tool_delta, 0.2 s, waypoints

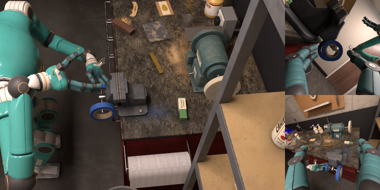R -162 913 740, 79 29 53, 49 22 -85, 126, tips 0 -75 146, 12 74 147, -12 74 147. L -153 1249 929, 34 -22 -91, -67 -74 -7, 76, tips 0 47 145, 12 -46 147, -12 -46 146. Camera 2060, 2 82 58, 100 -3 0

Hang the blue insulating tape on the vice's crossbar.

R500500500 L506509464500500500501i500500500m500500500
